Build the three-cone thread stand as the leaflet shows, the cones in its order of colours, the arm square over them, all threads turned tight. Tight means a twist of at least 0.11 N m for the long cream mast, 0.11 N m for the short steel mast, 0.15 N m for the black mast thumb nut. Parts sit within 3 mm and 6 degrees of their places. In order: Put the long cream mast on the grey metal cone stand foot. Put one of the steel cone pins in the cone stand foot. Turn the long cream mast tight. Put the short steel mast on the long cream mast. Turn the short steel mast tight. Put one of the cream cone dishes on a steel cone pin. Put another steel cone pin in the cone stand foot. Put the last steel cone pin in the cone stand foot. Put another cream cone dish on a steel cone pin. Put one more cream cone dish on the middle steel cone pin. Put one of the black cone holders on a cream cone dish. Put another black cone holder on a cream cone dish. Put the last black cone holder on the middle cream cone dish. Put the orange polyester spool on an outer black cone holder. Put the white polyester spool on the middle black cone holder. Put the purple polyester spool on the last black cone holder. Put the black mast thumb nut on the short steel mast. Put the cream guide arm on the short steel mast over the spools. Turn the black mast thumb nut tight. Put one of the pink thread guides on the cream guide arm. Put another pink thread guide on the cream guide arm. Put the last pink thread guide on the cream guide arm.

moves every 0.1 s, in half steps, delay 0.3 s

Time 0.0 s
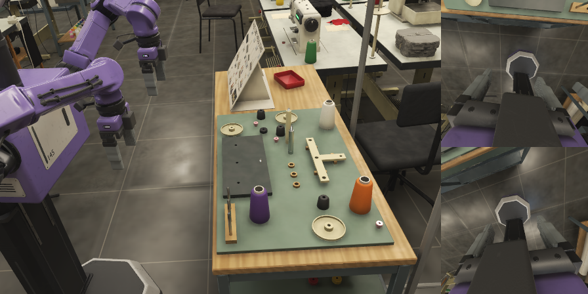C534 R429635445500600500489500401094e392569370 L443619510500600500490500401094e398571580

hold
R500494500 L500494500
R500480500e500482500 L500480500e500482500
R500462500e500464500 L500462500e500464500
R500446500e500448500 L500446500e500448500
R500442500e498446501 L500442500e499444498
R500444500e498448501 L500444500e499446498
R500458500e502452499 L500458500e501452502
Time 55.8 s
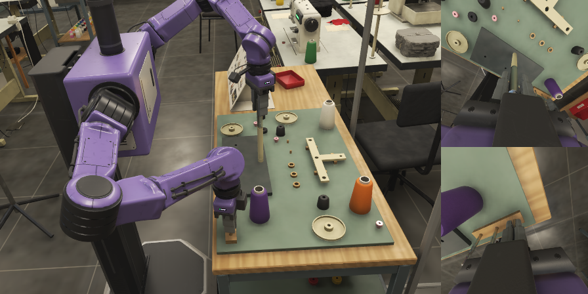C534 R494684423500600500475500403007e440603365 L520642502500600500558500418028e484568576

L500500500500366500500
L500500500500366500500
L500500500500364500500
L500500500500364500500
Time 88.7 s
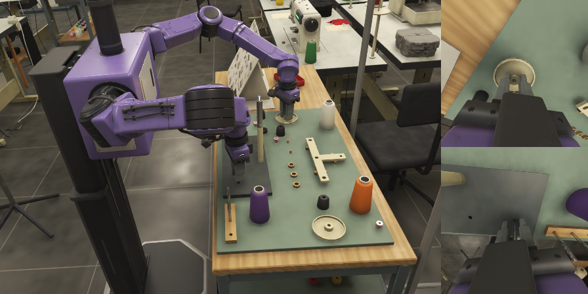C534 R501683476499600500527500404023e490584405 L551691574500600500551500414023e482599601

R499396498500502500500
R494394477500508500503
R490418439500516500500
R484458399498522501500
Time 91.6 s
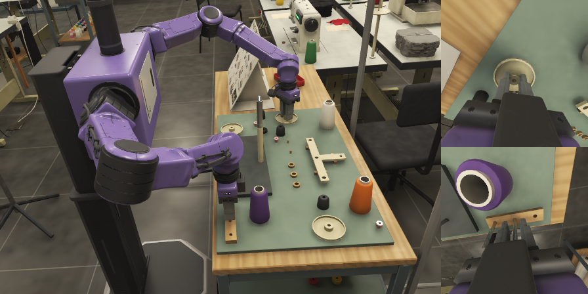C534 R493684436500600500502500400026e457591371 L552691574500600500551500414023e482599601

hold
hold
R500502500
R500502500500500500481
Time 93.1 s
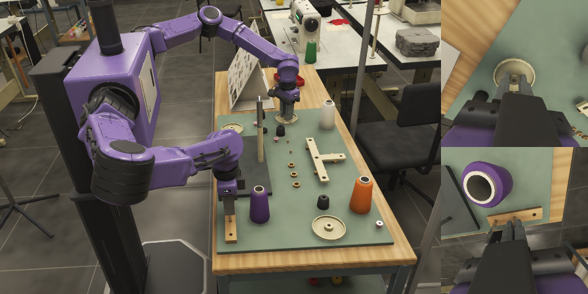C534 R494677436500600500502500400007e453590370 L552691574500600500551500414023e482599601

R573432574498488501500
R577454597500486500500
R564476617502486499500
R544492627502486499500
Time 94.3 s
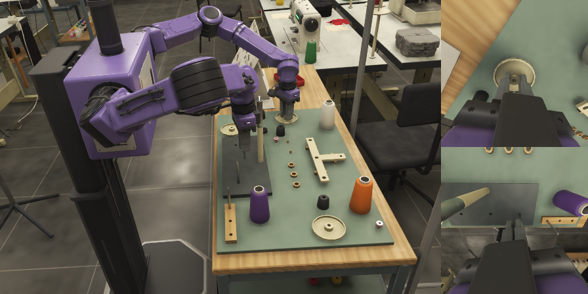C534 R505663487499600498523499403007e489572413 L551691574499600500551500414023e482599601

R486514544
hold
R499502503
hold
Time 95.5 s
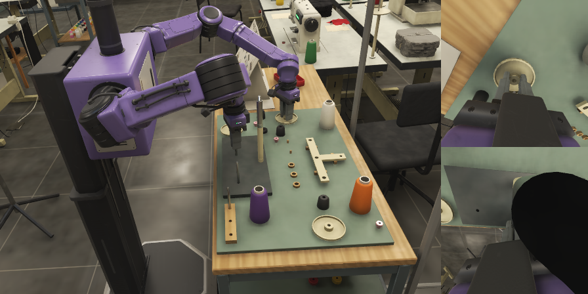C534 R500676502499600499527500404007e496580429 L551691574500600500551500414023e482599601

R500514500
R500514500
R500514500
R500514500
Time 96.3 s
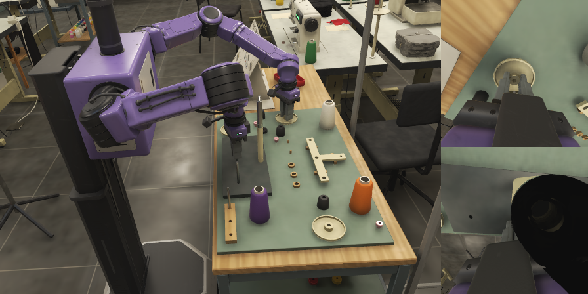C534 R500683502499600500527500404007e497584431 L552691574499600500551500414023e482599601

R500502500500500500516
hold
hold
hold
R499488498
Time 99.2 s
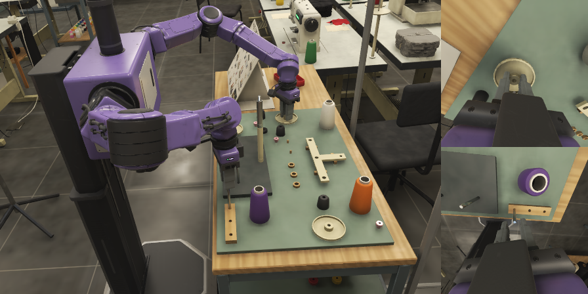C534 R493666448500600500527500404026e462579377 L551691574500600500551500414023e482599601

R501568502
R500562500
R498546501
R500530500
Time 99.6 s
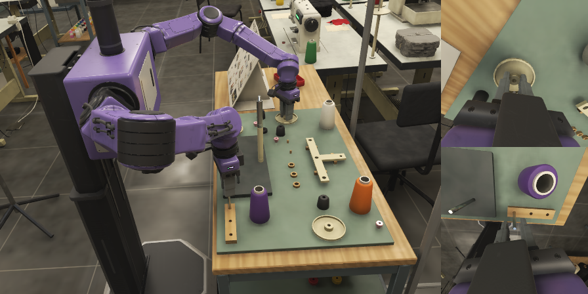C534 R493676448499600500527500404026e468582380 L551691574500600500551500414023e482599601

R500514500
hold
hold
R500500500500500500493
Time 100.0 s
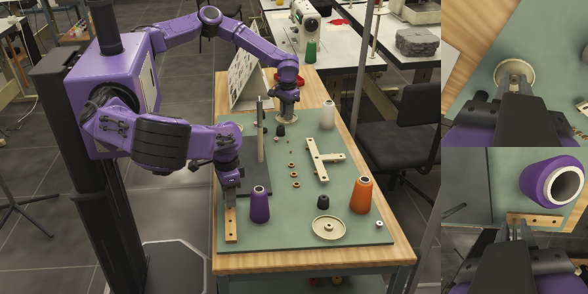C534 R493684448499600500527500404026e471584381 L552691574500600500551500414023e482599601

hold
hold
hold
R500500500500500500481
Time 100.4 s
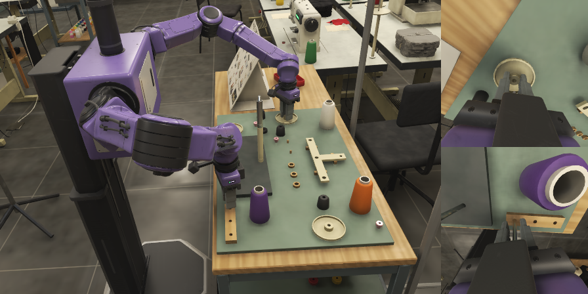C534 R493684448500600500527500404019e471584381 L552691574500600500551500414023e482599601

hold
hold
hold
hold
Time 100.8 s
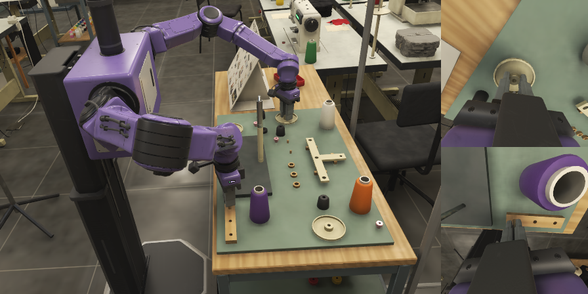C534 R493684448499600500527500404007e471584381 L552691574500600500551500414023e482599601

hold
R500478500
R500452500
R498416501
R497396507
R494394533
R489410566
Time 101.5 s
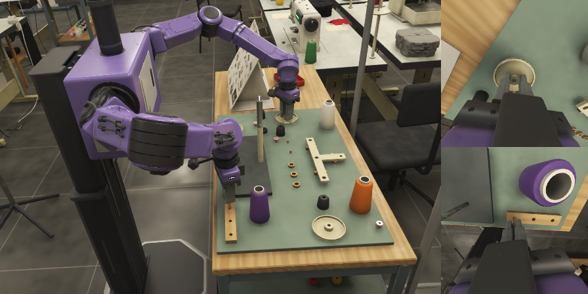C534 R493677448500600500527500404007e467582380 L552691574500600500551500414023e482599601

R485436598
R484458618
R485474630
R489482632
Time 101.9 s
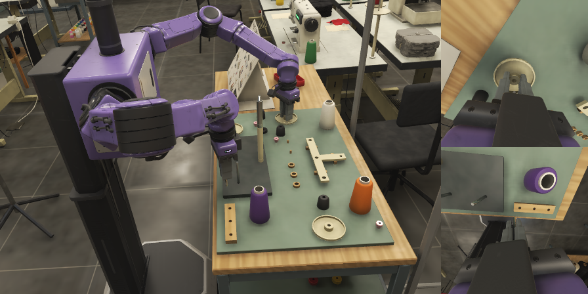C534 R492660457500600499527499404007e468573384 L551691574500600500551500414023e482599601

R495492633
R500500634
R508510635
R515518633
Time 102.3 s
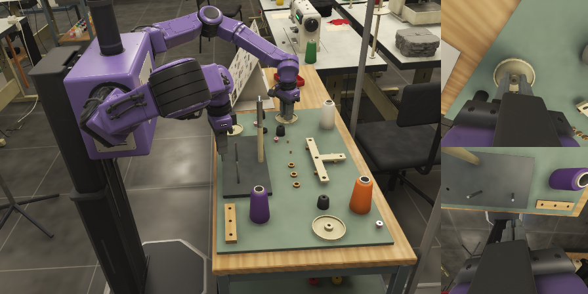C534 R490656480500600499527499404007e482568404 L552691574500600500551500414023e482599601

R522528631
R529534626
R534540623
R536542616
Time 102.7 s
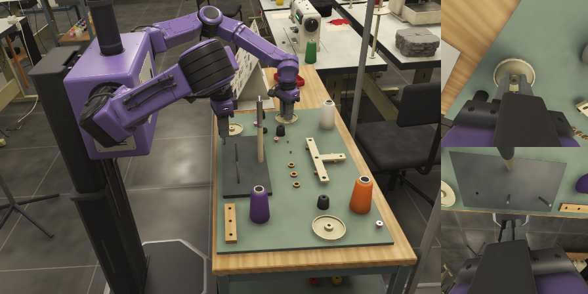C534 R492659503499600499527499404007e491570427 L551691574500600500551500414023e482599601

R530538596
R523528572
R511518541
R505508518
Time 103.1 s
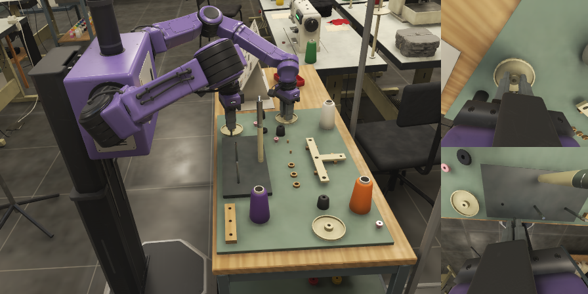C534 R498666523499600499527499404007e495578446 L552691574500600500551500414023e482598601

hold
hold
hold
hold
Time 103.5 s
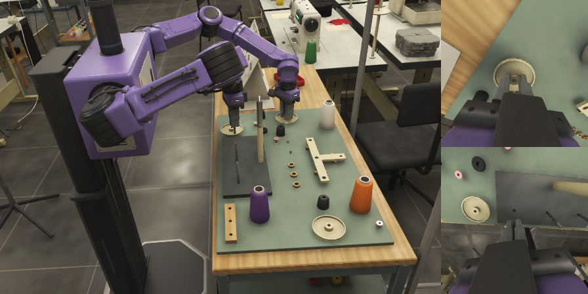C534 R500668528500600500527500404007e495580451 L552691574500600500551500414023e482599601

hold
R500516500
R500534500
R500552500
R500556500
R500546500
R500532500
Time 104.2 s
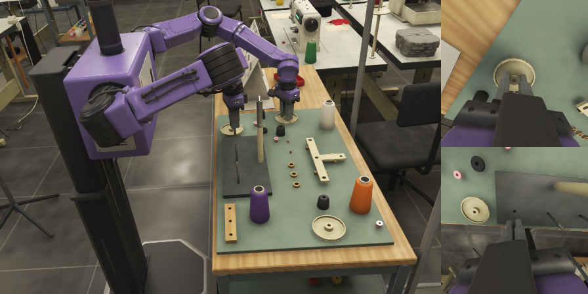C534 R500672528499600500527500404007e495583452 L551691574500600500551500414023e482599601

R500520500
R499516498
R499514498
R500514500
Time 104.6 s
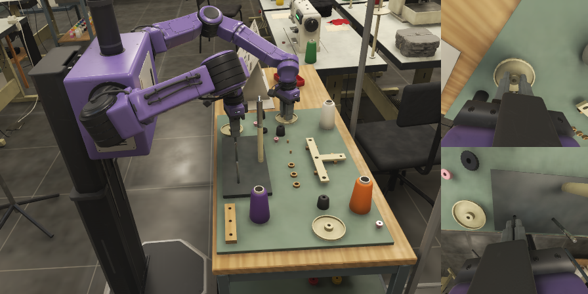C534 R500679528499600500527500404007e496587454 L552691574500600500551500414023e482599601

R500512500
R500512500
hold
R500504500
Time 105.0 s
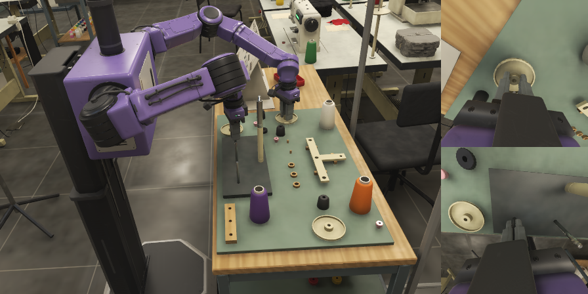C534 R500682528500600500527500404007e496589454 L552691574500600500551500414023e482599601

hold
hold
R500502500498500501516
hold
hold
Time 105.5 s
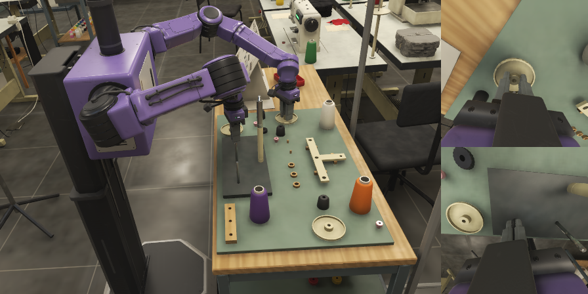C534 R500683528499600500527500404007e496589454 L551691574500600500551500414023e482599601

hold
R500488500
R500466500
R500434500 L500490500500502500500
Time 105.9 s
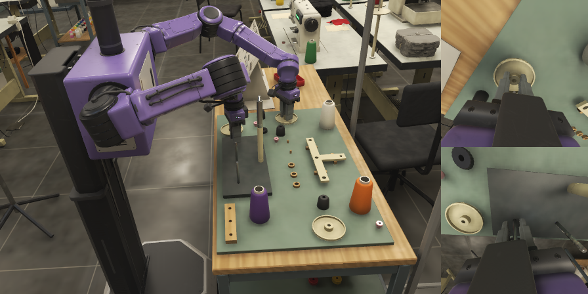C534 R500684528499600499527499404023e496590455 L551691574500600500551500414023e482599601

R500404500 L499470498500506500500
R499384496500504500503 L488448489500514500500
R498374490500510500500 L468434471500528500500
R498380470500518500500 L445434453500538500500
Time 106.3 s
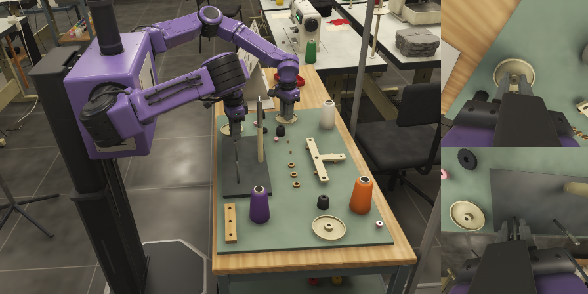C534 R500676528499600499527499404023e496584452 L552691574500600500551500414023e481598602

R499394442500524500500 L426442435500544500500
R502422411500524500504 L415452423500544500500
R505452387500524500500e483460390 L410458416501544502500
R507482373498522501500e480474383 L410458416501544502500
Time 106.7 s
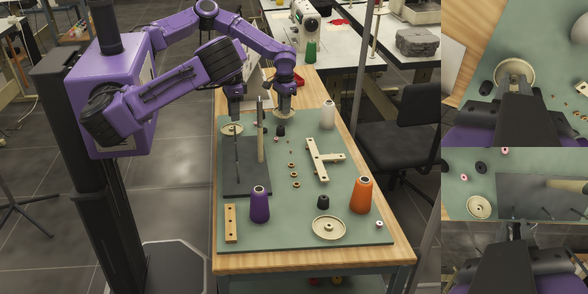C534 R500655525499600500520500402026e493573444 L545680569500600500535500406023e477590606

R514500369498522501500e475486383 L409458417499546503500
R523514372498520501503 L410458419499546503500
R536522376500520500500 L410460419499544503500
R546532380498520501500 L421464428500540500500
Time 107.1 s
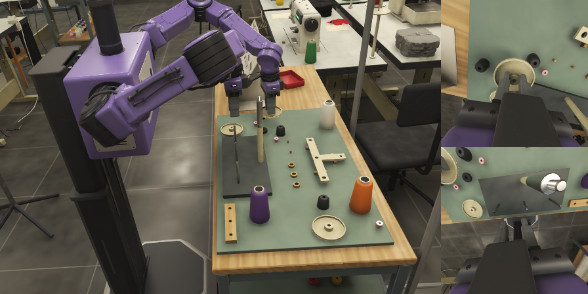C534 R501646506500600500506500400030e489567424 L530672554501600501509501400023e473583607

R558538387498522501500 L436472442500532500500
R566546396498522501504 L458482464499522503500
R575552404497520499500 L480490482499510503500
R581558410497520499500 L494498495
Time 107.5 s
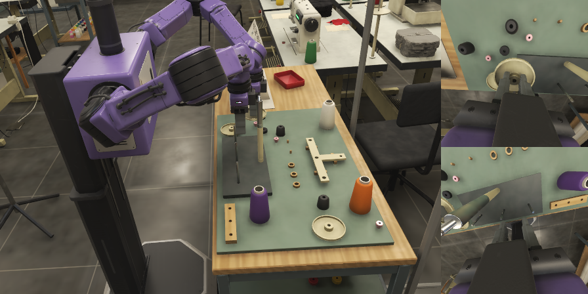C534 R507650484499600501493501400033e484570406 L515665541501600501482501402023e472578606

R585558412499518498500
R583558413499520498500
R582556411499520498500
R582558411499520498500
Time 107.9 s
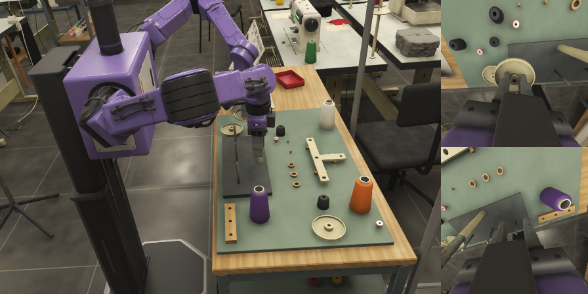C534 R520659468499600500481500402037e483576398 L511663538500600501476501403023e473577605

R583558413499518498500
R583558413499518498500
R582556414499518498500
R582556414499520498500
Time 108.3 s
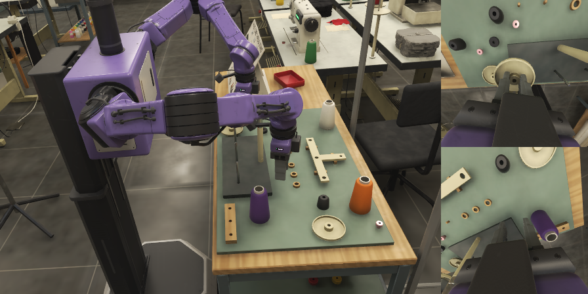C534 R535669452499600500469500405037e483582395 L511663537500600501476500403023e473577605

R583554416499520498500
R574550424499518498500
R558540440499512498500
R537526462499508498500
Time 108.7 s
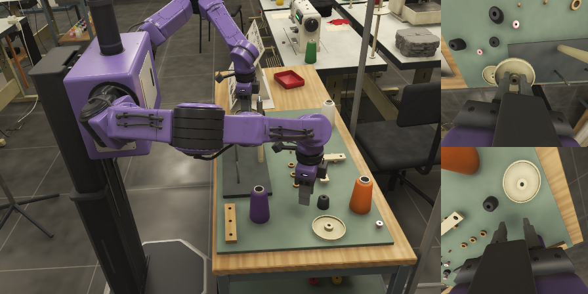C534 R550679437499600500458500409037e487590396 L511663537500600501476500403023e473577605

R519512482
hold
hold
hold
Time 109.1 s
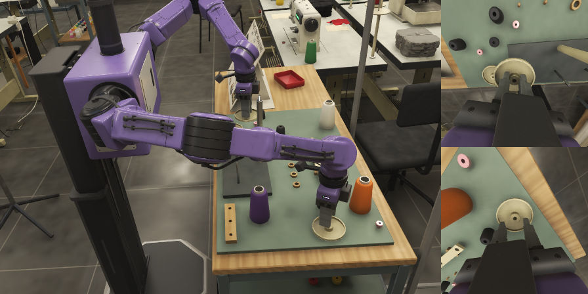C534 R560685427499600500451500413037e489595399 L511663537500600501476500403023e473577605

R498514501 L491500494
R498528501 L483500485
R498534501 L467498474
R500528500500500500495 L460498467
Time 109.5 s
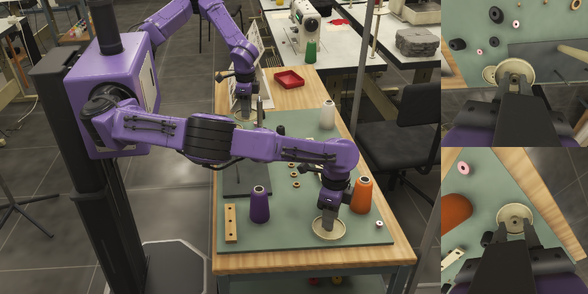C534 R560686427500600500451500413037e489595399 L511663537500600501476500403023e473577605

R500518500 L455498463
R499510498500500500468 L459500465
L467506474
L479510483
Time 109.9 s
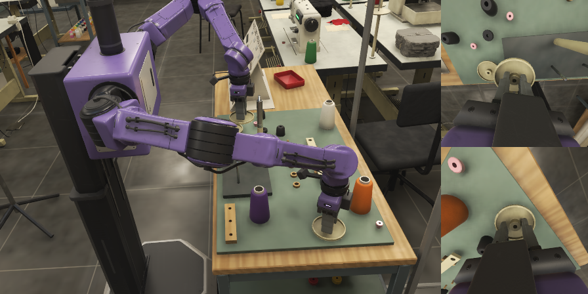C534 R560691427500600500451500413032e490598400 L504663532500600501476501403023e474576603

L490514492
L497514495
L499514498
L500512500
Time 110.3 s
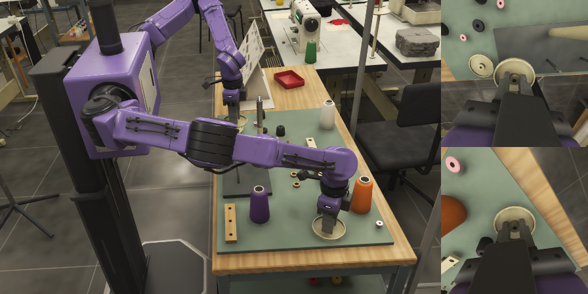C534 R560691427500600500451500413022e490598400 L500665528500600501476501403023e476576601

L500512500
L500512500
hold
L500504500
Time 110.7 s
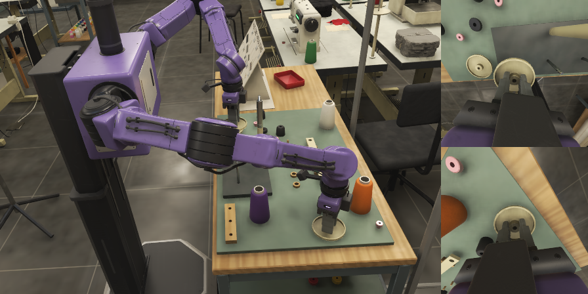C534 R560691427500600500451500413022e490598400 L500667528500600501476500403023e477578601

hold
hold
L500518500
L500536500
L500558500
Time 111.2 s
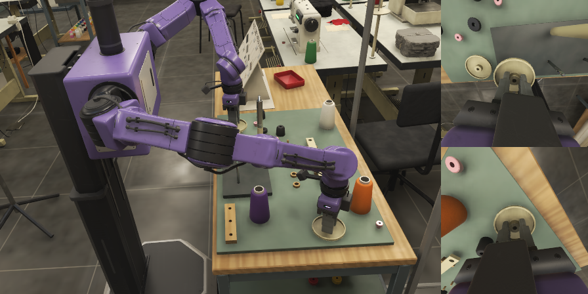C534 R560691427500600500451500413022e490598400 L500668528500600501476500403023e477578601

L502568499
L500570500
L500564500
L500548500
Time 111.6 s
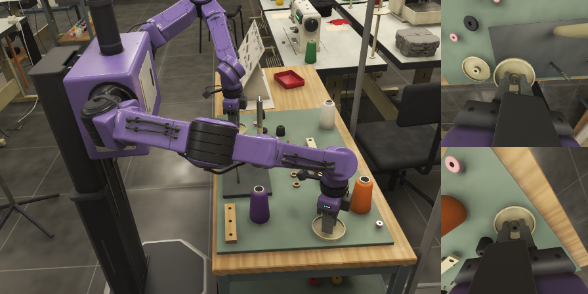C534 R560691427500600500451500413022e490598400 L500675528499600501476500403023e480582599

L500532500
L500516500
L500506500500500500515
hold
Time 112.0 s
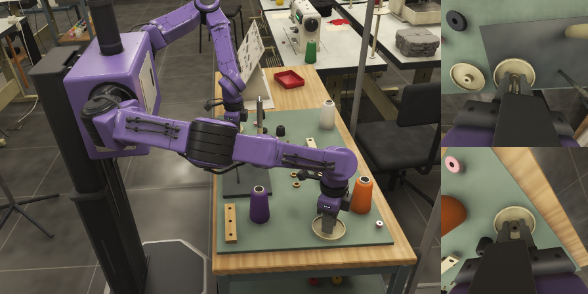C534 R560691427500600500451500413022e490598400 L500686528499600501476501403023e483587597

hold
hold
L500496500
L500480500
